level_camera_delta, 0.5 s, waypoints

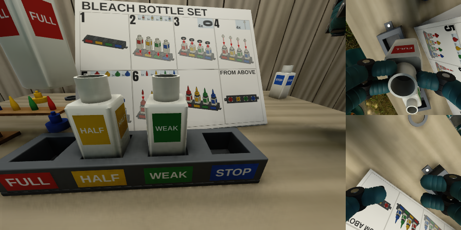R 198 -27 169, -1 100 0, -61 0 -79, 36, tips 0 -27 129, 12 26 131, -12 26 131. L -169 -72 173, 0 100 -7, 35 6 93, 20, tips 0 21 129, 12 -15 131, -12 -18 131. Base. Head 0 25. Camera 148, 0 41 91, 100 0 0

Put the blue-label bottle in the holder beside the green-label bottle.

R501501501500500500501t500499500i500500500m500500500 L501500501500500500485t500493497i500506497m500508496 B510426614
